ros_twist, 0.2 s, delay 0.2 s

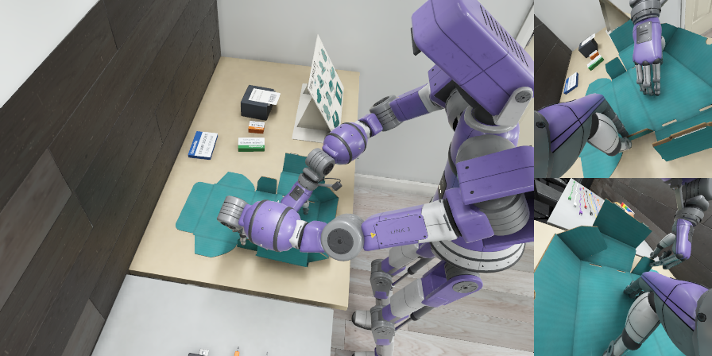R 415 -39 15, 3 2 -100, 63 78 3, 96, tips 15 -10 123, 21 106 124, 4 106 125, -12 107 122. L 554 86 66, -2 22 -98, -10 97 22, 0, tips 15 -37 125, 16 -53 126, 6 -44 74, -10 -40 66. Base. Camera 389 756 1147, 9 -65 -76, -99 -16 1

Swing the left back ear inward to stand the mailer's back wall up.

right_twist: {linear: {x: 0.000, y: 0.000, z: 0.000}, angular: {x: 0.00, y: 0.00, z: 0.00}}
right_gripper: {position: 0.086}
right_thumb: {thumb_x: 0.000, thumb_y: 0.000, thumb_z: 0.000}
right_index: {index_x: 0.000, index_y: 0.000, index_z: 0.000}
right_middle: {middle_x: 0.000, middle_y: 0.000, middle_z: 0.000}
right_ring: {ring_x: 0.000, ring_y: 0.000, ring_z: 0.000}
left_twist: {linear: {x: -0.003, y: -0.002, z: 0.002}, angular: {x: 0.00, y: 0.00, z: 0.00}}
left_gripper: {position: 0.000}
left_thumb: {thumb_x: 0.000, thumb_y: -0.011, thumb_z: -0.013}
left_index: {index_x: 0.005, index_y: 0.017, index_z: -0.012}
left_middle: {middle_x: 0.000, middle_y: 0.000, middle_z: -0.009}
left_ring: {ring_x: 0.000, ring_y: -0.003, ring_z: -0.009}
cmd_vel: {linear: {x: 0.000, y: 0.000}, angular: {z: 0.00}}
